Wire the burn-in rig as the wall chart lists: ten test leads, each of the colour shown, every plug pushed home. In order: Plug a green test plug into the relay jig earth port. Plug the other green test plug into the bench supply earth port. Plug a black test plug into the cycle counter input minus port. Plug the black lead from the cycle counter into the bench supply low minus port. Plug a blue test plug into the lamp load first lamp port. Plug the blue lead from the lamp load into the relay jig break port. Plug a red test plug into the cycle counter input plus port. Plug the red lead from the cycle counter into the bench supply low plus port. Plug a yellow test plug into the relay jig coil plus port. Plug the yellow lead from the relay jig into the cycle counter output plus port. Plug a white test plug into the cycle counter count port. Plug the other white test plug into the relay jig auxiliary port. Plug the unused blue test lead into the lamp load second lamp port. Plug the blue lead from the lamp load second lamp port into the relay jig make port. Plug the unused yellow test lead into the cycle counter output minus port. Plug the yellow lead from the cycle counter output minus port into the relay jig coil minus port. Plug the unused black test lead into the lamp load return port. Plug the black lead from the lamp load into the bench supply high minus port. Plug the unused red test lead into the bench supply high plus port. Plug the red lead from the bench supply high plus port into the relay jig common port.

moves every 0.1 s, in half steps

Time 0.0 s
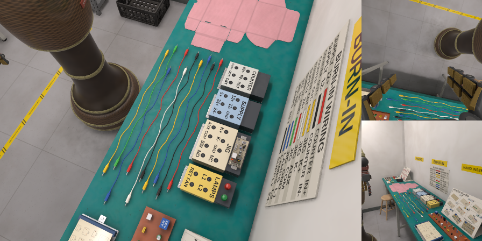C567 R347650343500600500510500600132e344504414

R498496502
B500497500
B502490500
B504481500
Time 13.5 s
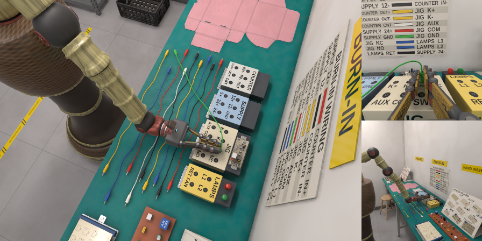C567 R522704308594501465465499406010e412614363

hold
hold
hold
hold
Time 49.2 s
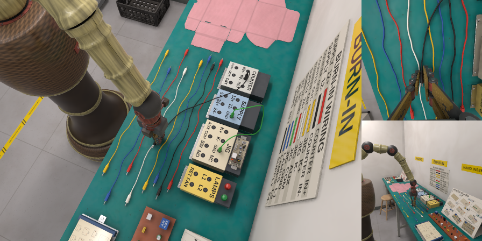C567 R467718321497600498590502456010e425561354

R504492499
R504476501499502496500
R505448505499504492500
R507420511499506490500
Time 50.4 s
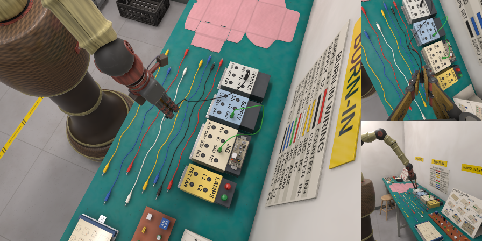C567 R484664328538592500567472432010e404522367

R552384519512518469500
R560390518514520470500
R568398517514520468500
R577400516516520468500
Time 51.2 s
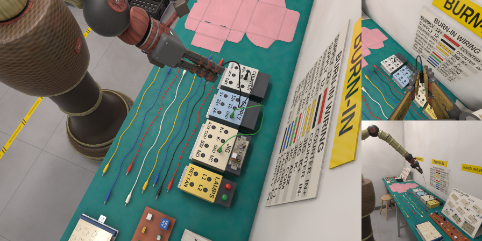C567 R516622335575566502530468410010e392515379

R588422507519518466500
R595438498517518466500
R603462485512520467500
R608478474510522469500
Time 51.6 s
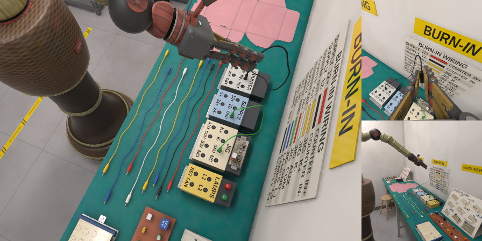C567 R537611333588547497511474404010e397522380

R609492468510522469500
R605504467508520469500
R588524475508518469500
R569546483510516471500
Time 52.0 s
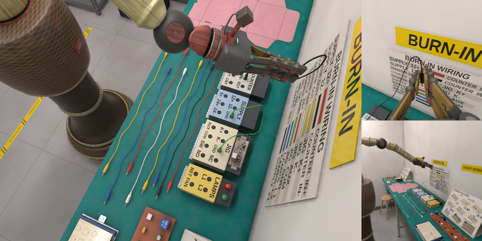C567 R558615326595529488494482402010e408543377

R543574492509510475500
R526596499509506477500
R514612502509504479500
R509618505509504481500
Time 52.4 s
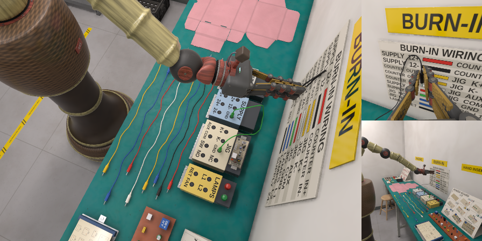C567 R565636325598516486488490401010e415567375

R507618507508502483500
R505618511510502483500
R495610522508502485500e540594489
R481602536506502489500e538568499
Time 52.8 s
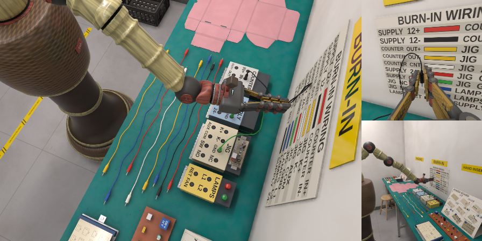C567 R566660328599506486486498401010e422589373

R463580554503500492500
R443564567503500496500
R426538569
R414526567
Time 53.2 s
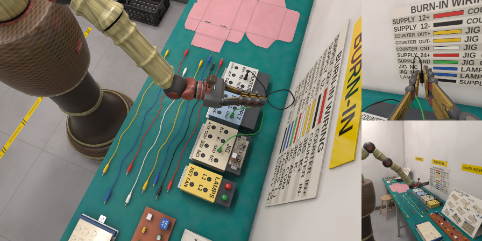C567 R553673341599504485485500401010e421592377

R409520561
R413522551
R430540539500498498500
R452558528
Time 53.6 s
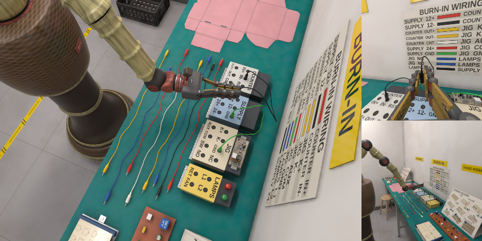C567 R536680351599503485485500401010e415589382

R478572513
R500570502
R511556495
R515536494
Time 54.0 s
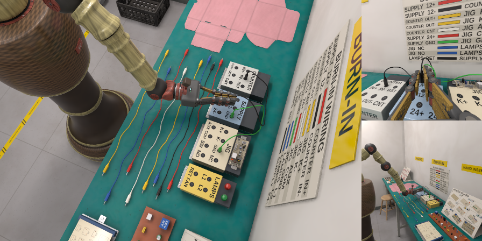C567 R537695351599503486486500401010e417602381

R515514494
R508504497
R504498499
hold
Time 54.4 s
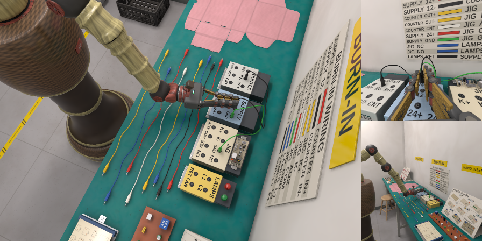C567 R539696350599503486486500401010e419606380

hold
hold
R500508502499500496500
R500520502495500491500
R498520502
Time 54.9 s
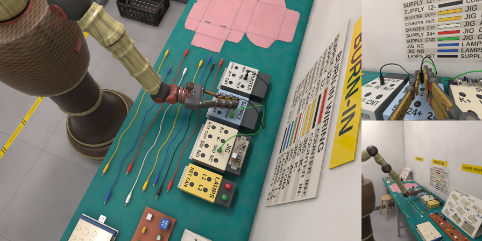C567 R540699350599500486486499401010e419610380

R498508500
R498502500
R494506501
R494510503
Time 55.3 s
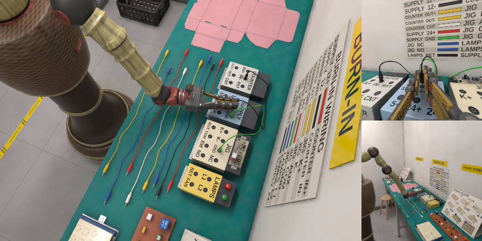C567 R540701350599499486486499401010e419613380

R494514501500500502500
R494518501501500504500
R494518501501500506500
R494518503
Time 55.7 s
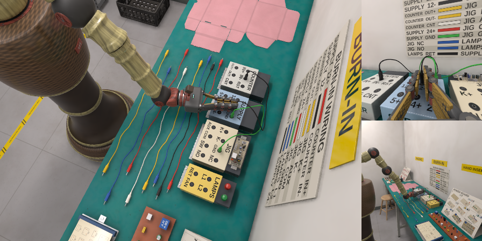C567 R540703350599499486486499401010e420615380

R492520503501500506500
R492522503
R492520501501500506500
R492512501
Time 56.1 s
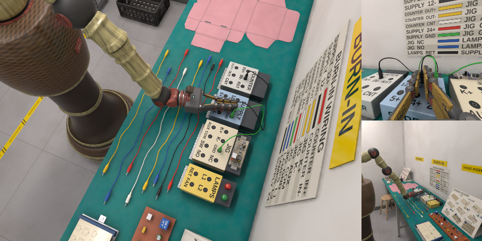C567 R540704350599500486486499401010e420616380

R494508501500500502500
R496502501500500500500
R496498501500500500500
R498498502500500500500
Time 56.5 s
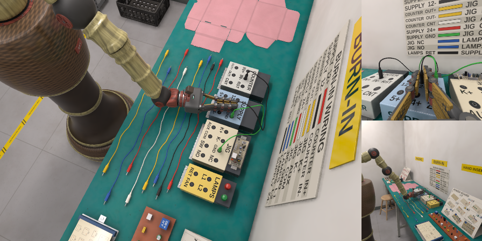C567 R540704350599499486486498401010e420616380

hold
hold
R498498500500500500510
R498498500500500500509
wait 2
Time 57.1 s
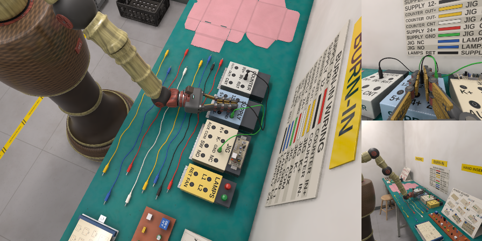C567 R540704350599499486486498401012e420616380

R498496502
R496494501
hold
hold
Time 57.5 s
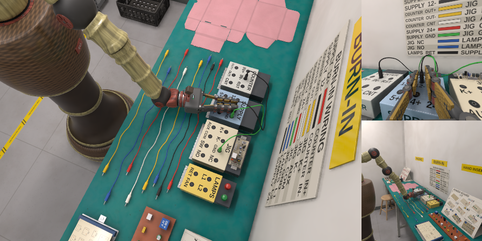C567 R540704350599499486486498401019e419616380

hold
R492494503
R481490504
R465478505
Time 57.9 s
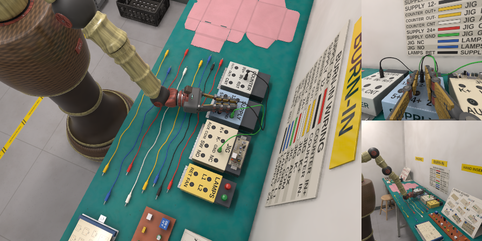C567 R538704350599499486486498401019e419614380

R453462504498500500500
R440452498495500505500
R435444489492498511500
R435446471487498522500
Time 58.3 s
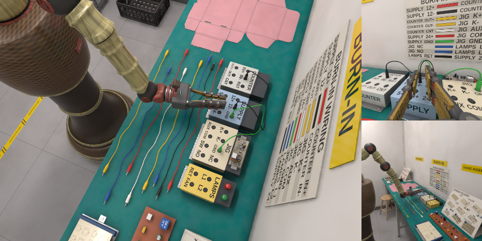C567 R526695349599503486487495401019e414599379

R438454453480498532500
R440464438475494539500
R439478429472490547500
R439486423471486549500
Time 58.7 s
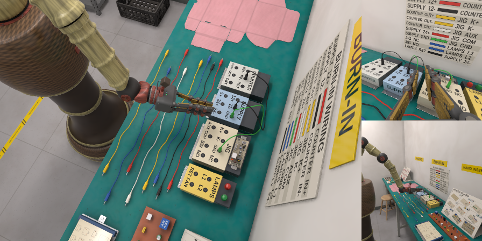C567 R513688337595528487494475403019e405577373

R438492421471484549500
R434500419473480549500
R434504419475476549500
R434506419477474549500
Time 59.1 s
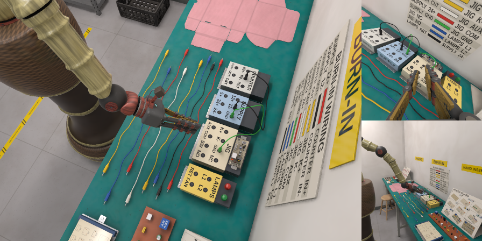C567 R499688321582557491520459411019e399562364

R434508419477474549500
R435510423477474549500
R439510427480474548500
R446510436482476544500
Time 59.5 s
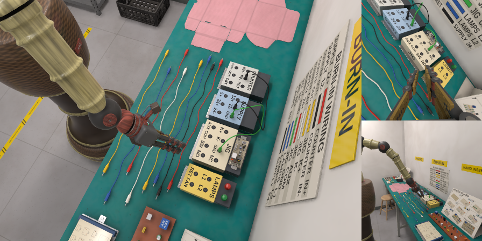C567 R486691304559581494550458425019e402551352

R455510446487476539500
R460510454489478537500
R465514461489478535500
R470518468492478533500
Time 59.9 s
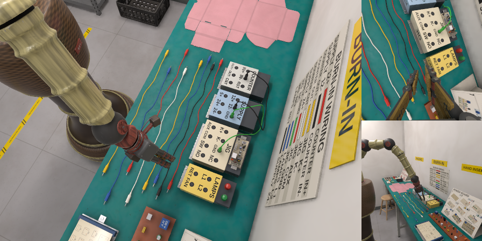C567 R478694294537593495572468438019e410545341

R471522472494478533500
R470528470493474537500
R470534470495472540500
R473536472497474536500
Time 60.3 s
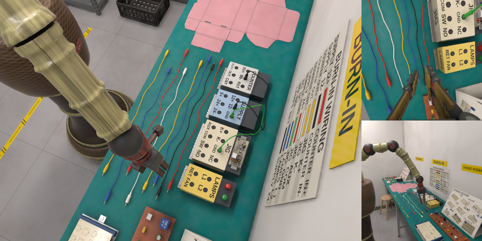C567 R472701287513599497588487454019e417551337

R479530477498480528500
R487520488498488518500
R493510495497494508500
hold
